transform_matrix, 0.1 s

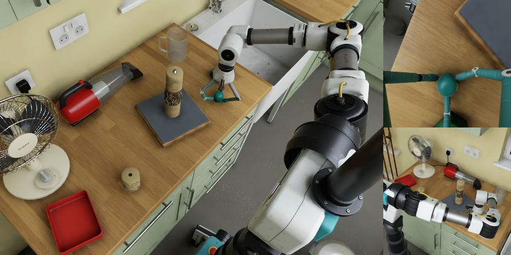R 430 -429 -13, -1 0 -100, 100 -5 0, 43, tips 0 -28 167, 25 14 167, -24 14 167. Camera 82 339 995, 28 -48 -83, -78 -61 9
matrix: 0.054 0.999 -0.005 0.430 0.999 -0.054 -0.004 -0.429 -0.005 -0.005 -1.000 -0.013; gripper: 0.043; thumb: 0.000 -0.028 0.167; index: 0.025 0.014 0.167; middle: -0.024 0.014 0.167

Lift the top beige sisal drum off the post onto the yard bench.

matrix: 0.054 0.999 -0.005 0.430 0.999 -0.054 -0.004 -0.429 -0.004 -0.005 -1.000 -0.013; gripper: 0.053; thumb: 0.000 -0.033 0.175; index: 0.029 0.017 0.175; middle: -0.029 0.017 0.176
